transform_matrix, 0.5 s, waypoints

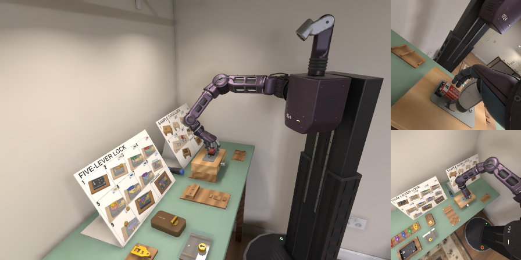R 394 -259 122, -16 -2 -99, -81 57 12, 37, tips 13 14 104, 20 64 105, 6 64 105, -9 34 52, -18 33 48. Base. Camera 728 751 652, -22 -90 -37, -97 24 -2
matrix: -0.562 -0.812 -0.157 0.394 -0.821 0.571 -0.019 -0.259 0.105 0.118 -0.987 0.122; gripper: 0.037; thumb: 0.013 0.014 0.104; index: 0.020 0.064 0.105; middle: 0.006 0.064 0.105; ring: -0.009 0.034 0.052; little: -0.018 0.033 0.048
base: 0.000 0.000 0.000

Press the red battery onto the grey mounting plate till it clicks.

matrix: -0.577 -0.817 -0.020 0.389 -0.817 0.577 -0.001 -0.264 0.012 0.016 -1.000 0.140; ring: -0.009 0.034 0.055; little: -0.018 0.033 0.050
